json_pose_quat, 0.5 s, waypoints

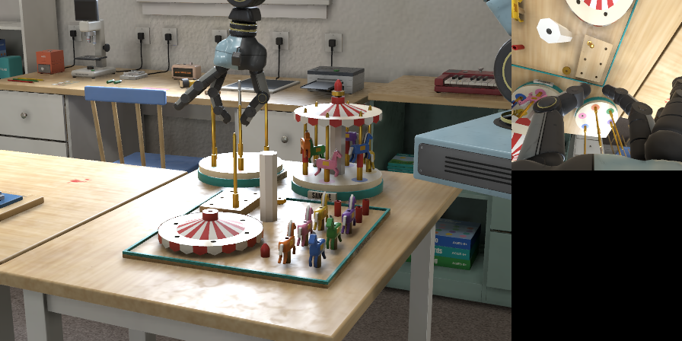R 677 198 223, 8 7 -99, 79 61 10, 20, tips 0 -23 176, 30 125 157, 0 20 178, -30 125 157. Base. Camera -646 1410 575, 70 -67 -26, -70 -72 -1
{"arm": {"position": [0.677, 0.198, 0.223], "rotation": [0.022, 0.439, 0.897, 0.048], "gripper": 0.020, "thumb": [0.000, -0.023, 0.176], "index": [0.030, 0.125, 0.157], "middle": [0.000, 0.020, 0.178], "ring": [-0.030, 0.125, 0.157]}, "base": [0.000, 0.000, 0.000]}

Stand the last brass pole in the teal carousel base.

{"arm": {"position": [0.627, 0.249, 0.235], "rotation": [0.021, 0.461, 0.886, 0.041], "index": [0.030, 0.124, 0.157], "ring": [-0.030, 0.123, 0.158]}}
